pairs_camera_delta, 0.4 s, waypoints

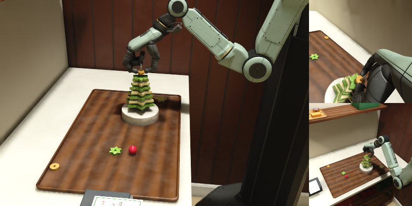R -50 -105 1127, -3 92 39, -100 1 -9, 9, tips 22 35 129, 24 75 130, 8 52 85, -13 49 75. Base. Camera 624, 4 -88 -47

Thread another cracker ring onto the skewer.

position x=-1 y=+10 z=+5 rotation rx=+0.0 ry=+0.0 rz=+0.2 grip=-1 thumb thumb_x=+0 thumb_y=+0 thumb_z=-1 index index_x=+0 index_y=-1 index_z=+0 middle middle_x=+0 middle_y=+0 middle_z=+0 ring ring_x=+0 ring_y=+0 ring_z=+0 | base forward=+0 left=+0 turn_left=+0.0
